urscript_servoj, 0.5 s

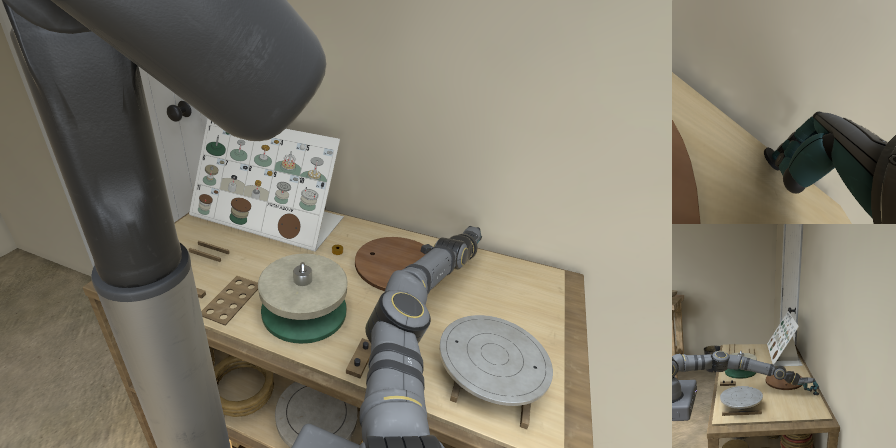R joints -25 91 -73 39 67 9 11, 803 13 23, 52 -14 -84, 82 -21 54, 0, tips 18 37 67, 15 40 104, 5 36 62. Torso joints 451. Base. Camera -192 -19 701, 77 33 -55, 40 -91 2
servoj([-0.4435, 1.5848, -1.2684, 0.6867, 1.1628, 0.1556, 0.1876])
rq_move(255)
set_thumb([0.018, 0.037, 0.067])
set_index([0.015, 0.040, 0.104])
set_middle([0.005, 0.036, 0.062])
set_torso([0.451])
set_base([0.000, 0.000, 0.0000])

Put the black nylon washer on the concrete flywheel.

servoj([-0.4434, 1.3481, -0.8212, 0.9182, 1.0768, -0.0519, -0.1843])
set_thumb([0.018, 0.037, 0.068])
set_index([0.014, 0.041, 0.105])
set_base([0.000, 0.000, -0.0001])
